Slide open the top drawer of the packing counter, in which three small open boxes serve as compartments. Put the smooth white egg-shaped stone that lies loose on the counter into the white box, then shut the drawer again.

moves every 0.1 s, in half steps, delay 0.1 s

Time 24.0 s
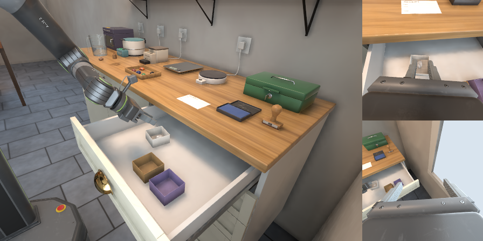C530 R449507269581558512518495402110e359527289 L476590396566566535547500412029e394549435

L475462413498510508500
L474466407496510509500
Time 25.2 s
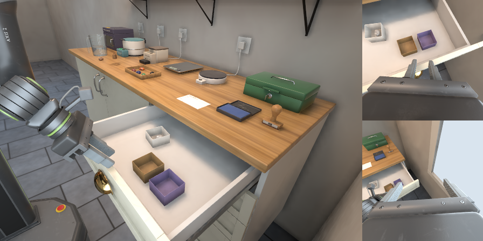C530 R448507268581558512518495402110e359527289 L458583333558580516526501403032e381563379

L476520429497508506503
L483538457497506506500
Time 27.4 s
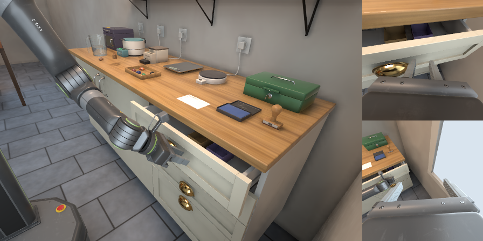C530 R448507268581558512518495402110e359526289 L508605365573560532539501408034e414556396

L547502543501494490500
L534500532501496493500
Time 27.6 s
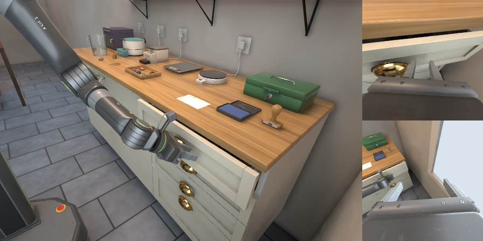C530 R449507268581558512518495402110e359526289 L515606371575556535542500409035e418554397

L525498525
L521498521
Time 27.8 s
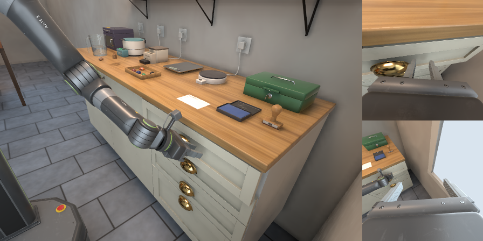C530 R448507268581558512518495402110e359527289 L519606375576555536543500410034e421552397

L521496521
L522496522
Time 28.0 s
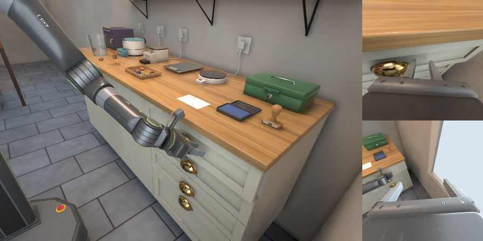C530 R448507268581558512518495402110e359527289 L521606377576555535543500410034e423551398

L520496519
L510496510
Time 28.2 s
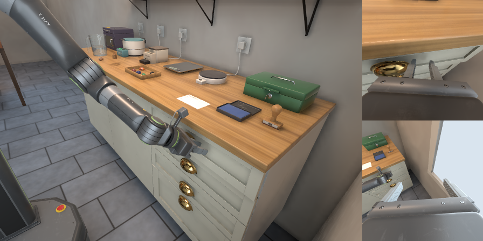C530 R449507268581558512518495402110e359527289 L524606379576555536543500410035e425550398

hold
L495496498
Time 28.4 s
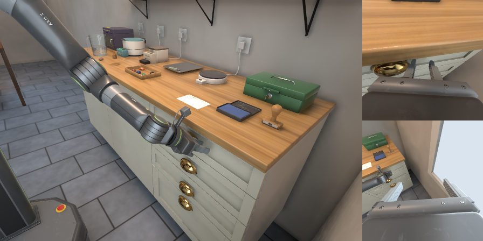C530 R449507269581558512518495402110e359527289 L525606380576555535543500410035e425549398

hold
hold
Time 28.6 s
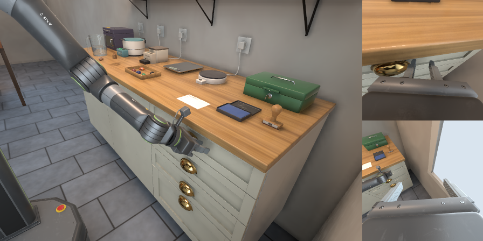C530 R448507268581558512518495402110e359527289 L524606379576555535543500410035e425550398

hold
L470486491
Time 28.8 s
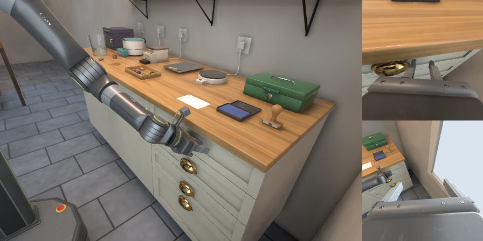C530 R448507268581558512518495402110e359527289 L524606379576555535543500410035e425550398

L442472482500498500540
L428466478500498500540
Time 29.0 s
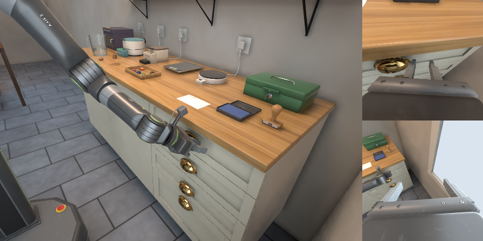C530 R449507268581558512518495402110e359527289 L518603377575555536543500410035e421552401

L429464475502500499540
L441472480502500499540
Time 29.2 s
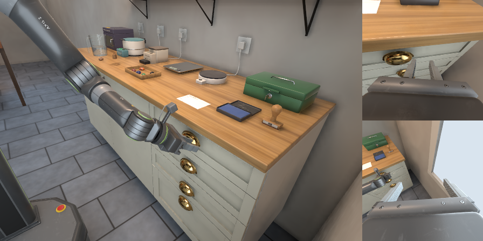C530 R448507268581558512518495402110e359527289 L510599375576555536543500410038e415554403

L461480487500500500540
L481490495500500500540
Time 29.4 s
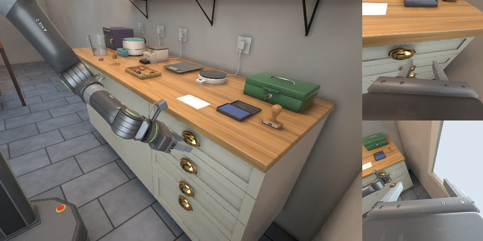C530 R448507268581558512518495402110e359527289 L506598373576555536543500410060e413555404

L493496499500500500540
L497498499499500498536
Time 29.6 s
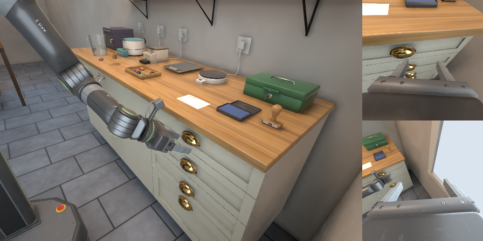C530 R449507268581558512518495402110e359527289 L505597373576555536543500410075e412555404

hold
L497496499500500500500
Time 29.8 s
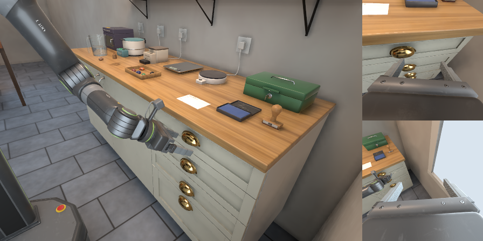C530 R449507268581558512518495402110e359527289 L505597373576554536543499410110e412555404

hold
hold
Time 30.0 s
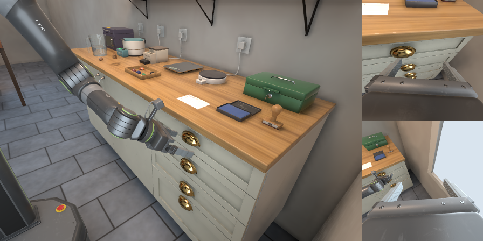C530 R449507268581558512518495402110e359527289 L505597373576555536543500410110e412555404

L498498501
hold
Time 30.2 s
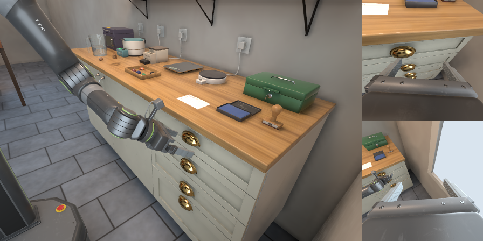C530 R449507268581558512518495402110e359527289 L505597373576555536543500410110e412555404

hold
hold
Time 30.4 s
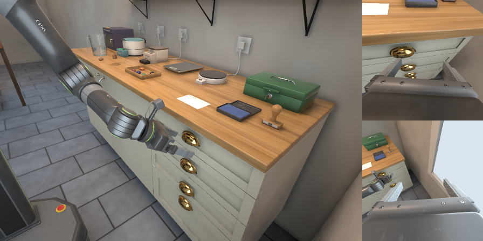C530 R449507268581558512518495402110e359527289 L505597373576555536543500410110e412555404

hold
hold
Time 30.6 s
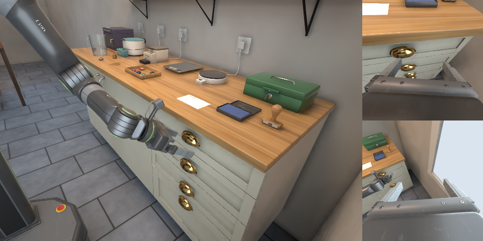C530 R449507268581558512518495402110e359527289 L505597373576555536543500410110e412555404

hold
hold
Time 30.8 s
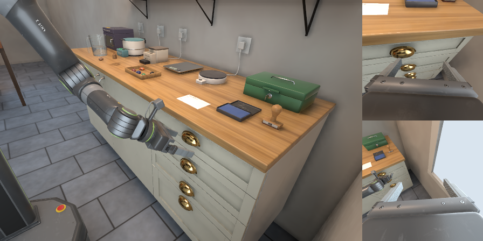C530 R449507268581558512518495402110e359527289 L505597373576555536543500410110e412555404

done
